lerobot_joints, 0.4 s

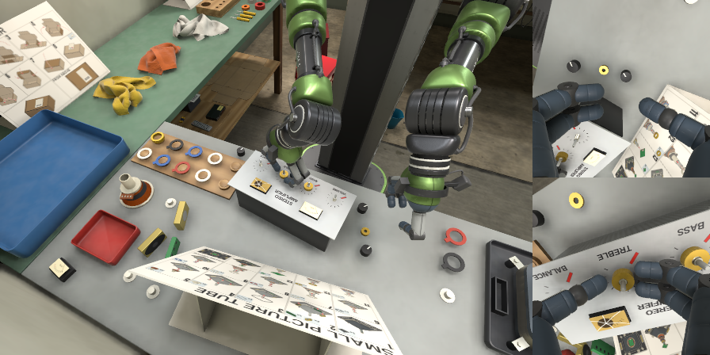R joints -32 20 54 -28 -101 -44, 480 -28 119, 1 1 -100, 22 98 1, 26, tips 0 -22 130, 12 21 131, -12 21 131. L joints -2 -7 95 -26 -55 -139, 482 250 166, 0 0 -100, 86 51 0, 34, tips 0 26 129, 12 -25 130, -12 -25 131. Torso joints 834. Base. Camera 854 176 703, -48 -33 -81, -53 85 -4
{"right_j1.pos": -32.0, "right_j2.pos": 19.5, "right_j3.pos": 54.0, "right_j4.pos": -27.7, "right_j5.pos": -101.5, "right_j6.pos": -43.7, "right_grip.pos": 21, "right_thumb_x.pos": 0.0, "right_thumb_y.pos": -22.4, "right_thumb_z.pos": 129.6, "right_index_x.pos": 11.5, "right_index_y.pos": 20.9, "right_index_z.pos": 131.1, "right_middle_x.pos": -11.5, "right_middle_y.pos": 20.8, "right_middle_z.pos": 130.8, "left_j1.pos": -2.4, "left_j2.pos": -6.9, "left_j3.pos": 95.0, "left_j4.pos": -25.5, "left_j5.pos": -55.3, "left_j6.pos": -138.6, "left_grip.pos": 27, "left_thumb_x.pos": 0.0, "left_thumb_y.pos": 26.0, "left_thumb_z.pos": 129.4, "left_index_x.pos": 11.5, "left_index_y.pos": -24.5, "left_index_z.pos": 130.3, "left_middle_x.pos": -11.5, "left_middle_y.pos": -24.8, "left_middle_z.pos": 131.0, "t1.pos": 834.1, "forward.pos": 0.0, "left.pos": 0.0, "turn_left.pos": 0.0}

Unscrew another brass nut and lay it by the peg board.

{"right_j1.pos": -24.7, "right_j2.pos": 25.2, "right_j3.pos": 45.1, "right_j4.pos": 3.3, "right_j5.pos": -109.5, "right_j6.pos": 4.7, "right_grip.pos": 21, "right_thumb_x.pos": 0.0, "right_thumb_y.pos": -23.0, "right_thumb_z.pos": 129.6, "right_index_x.pos": 11.5, "right_index_y.pos": 20.6, "right_index_z.pos": 131.1, "right_middle_x.pos": -11.5, "right_middle_y.pos": 20.9, "right_middle_z.pos": 130.7, "left_j1.pos": -2.4, "left_j2.pos": -6.9, "left_j3.pos": 95.0, "left_j4.pos": -25.5, "left_j5.pos": -55.3, "left_j6.pos": -138.6, "left_grip.pos": 27, "left_thumb_x.pos": 0.0, "left_thumb_y.pos": 26.5, "left_thumb_z.pos": 128.8, "left_index_x.pos": 11.5, "left_index_y.pos": -23.9, "left_index_z.pos": 130.2, "left_middle_x.pos": -11.5, "left_middle_y.pos": -24.8, "left_middle_z.pos": 130.7, "t1.pos": 834.1, "forward.pos": 0.1, "left.pos": 0.1, "turn_left.pos": 0.0}
